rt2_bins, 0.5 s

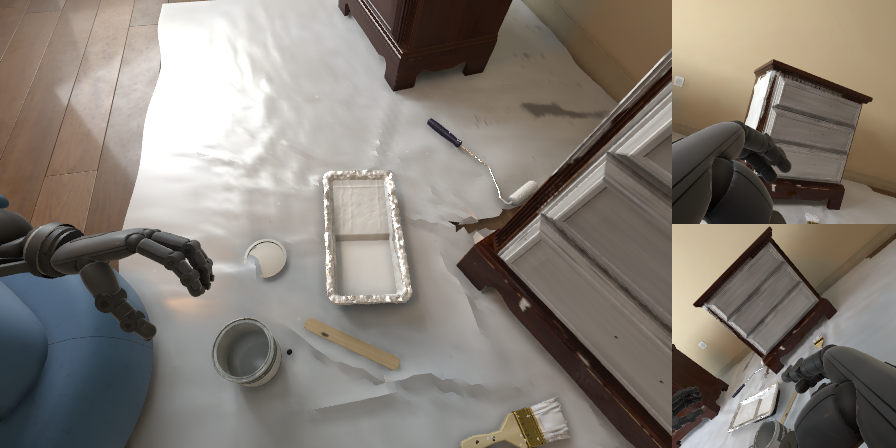R 432 -79 370, -55 81 -20, 84 53 -13, 96, tips 17 -13 122, 29 106 123, 6 107 125, -18 107 121. L 339 317 377, 88 -11 -45, -30 -88 -38, 64, tips 17 -5 124, 27 -86 125, 6 -87 125, -16 -86 121. Camera 552 329 761, -26 43 -87, 83 56 3

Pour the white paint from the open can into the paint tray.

0 128 128 128 128 128 128 0 128 128 128 128 128 128 128 128 128 128 128 128 122 130 49 171 217 106 136 128 118 127 128 132 127 128 131 127 128 129 128
